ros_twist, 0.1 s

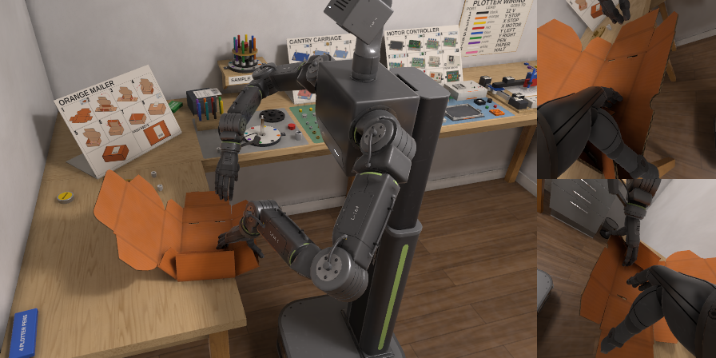R 377 -141 938, 0 0 -100, 37 93 0, 81, tips 12 -14 102, 18 88 104, 4 92 104, -10 93 100, -24 91 84. L 384 69 863, -9 8 -99, -71 69 12, 81, tips 18 22 96, 17 -99 98, 3 -104 96, -10 -102 95, -23 -97 79. Base. Camera 522 986 1769, -18 -80 -57, -98 22 1

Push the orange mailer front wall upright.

right_twist: {linear: {x: 0.166, y: 0.144, z: -0.029}, angular: {x: 0.00, y: 0.03, z: -0.10}}
right_gripper: {position: 0.081}
right_thumb: {thumb_x: 0.000, thumb_y: 0.000, thumb_z: 0.000}
right_index: {index_x: 0.000, index_y: 0.000, index_z: 0.000}
right_middle: {middle_x: 0.000, middle_y: 0.000, middle_z: 0.000}
right_ring: {ring_x: 0.000, ring_y: 0.000, ring_z: 0.000}
right_little: {little_x: 0.000, little_y: 0.000, little_z: 0.000}
left_twist: {linear: {x: 0.000, y: 0.000, z: 0.000}, angular: {x: 0.00, y: 0.00, z: 0.00}}
left_gripper: {position: 0.081}
left_thumb: {thumb_x: 0.000, thumb_y: 0.000, thumb_z: 0.000}
left_index: {index_x: 0.000, index_y: 0.000, index_z: 0.000}
left_middle: {middle_x: 0.000, middle_y: 0.000, middle_z: 0.000}
left_ring: {ring_x: 0.000, ring_y: 0.000, ring_z: 0.000}
left_little: {little_x: 0.000, little_y: 0.000, little_z: 0.000}
cmd_vel: {linear: {x: 0.000, y: 0.000}, angular: {z: 0.00}}
